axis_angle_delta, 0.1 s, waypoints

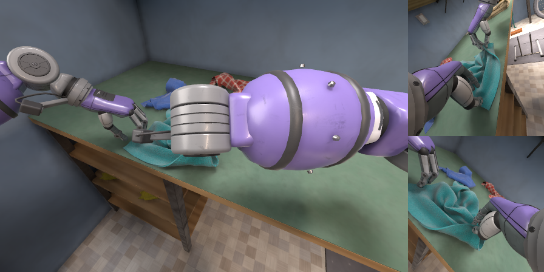R 485 66 52, 14 1 -99, 99 5 14, 0, tips 13 44 122, 21 57 125, 3 58 125, -13 53 122. L 506 268 45, 5 -11 -99, -39 91 -12, 25, tips 14 -27 123, 22 -67 126, 4 -66 125, -13 -66 122. Base. Head 10 42. Camera 213 15 343, 73 13 -67, 17 -98 0

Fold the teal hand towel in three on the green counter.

right position: 0.0 0.0 0.0; rotation: -0.34 0.93 -0.10 0.3; thumb: 0.8 3.1 -1.8; index: -0.1 -2.3 -1.1; middle: 0.2 -1.1 -0.6; ring: 0.0 0.0 -0.1
left position: 0.0 0.0 -0.5; rotation: -0.96 -0.25 -0.14 0.2; gripper: 4.1; thumb: 0.1 0.8 0.1; index: -0.1 -0.7 0.0; middle: 0.0 -0.8 0.0; ring: 0.0 -0.8 0.0
base: 0.0 0.0 0.0
head: 0.8 -0.2
